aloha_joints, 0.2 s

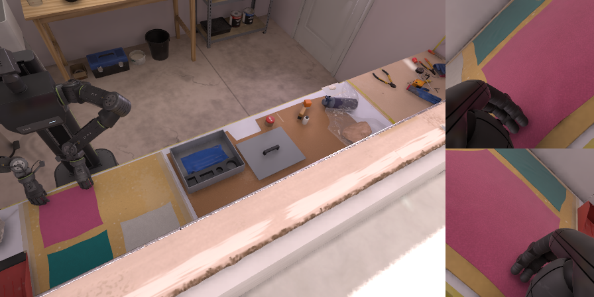R joints 112 31 -128 129 46 -63 112, 453 -77 14, 1 4 -100, 100 5 1, 28, tips 13 19 105, 18 59 106, 3 60 105, -11 61 102, -23 62 91. L joints 111 37 -127 130 45 -63 107, 455 99 14, 1 -4 -100, -100 6 -1, 28, tips 13 -19 104, 18 -60 105, 3 -60 105, -10 -60 102, -23 -62 92. Torso joints 646. Base. Camera 1258 364 1248, -47 31 -83, 45 89 7
[1.933, 0.644, -2.220, 2.268, 0.777, -1.099, 1.861, 0.35, 0.013, -0.019, 0.104, 0.018, -0.060, 0.105, 0.003, -0.060, 0.105, -0.010, -0.060, 0.102, -0.023, -0.062, 0.092, 1.961, 0.541, -2.237, 2.250, 0.804, -1.101, 1.949, 0.35, 0.013, 0.019, 0.105, 0.018, 0.059, 0.106, 0.003, 0.060, 0.105, -0.011, 0.061, 0.102, -0.023, 0.062, 0.091, 0.646, 0.000, 0.000, 0.000]

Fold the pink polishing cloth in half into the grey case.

[1.930, 0.643, -2.221, 2.265, 0.776, -1.096, 1.860, 0.27, 0.013, -0.023, 0.104, 0.018, -0.054, 0.105, 0.003, -0.055, 0.105, -0.010, -0.055, 0.102, -0.023, -0.057, 0.092, 1.957, 0.540, -2.239, 2.246, 0.802, -1.098, 1.949, 0.26, 0.013, 0.024, 0.105, 0.018, 0.053, 0.106, 0.003, 0.055, 0.105, -0.011, 0.055, 0.102, -0.023, 0.056, 0.091, 0.645, 0.000, 0.000, 0.000]
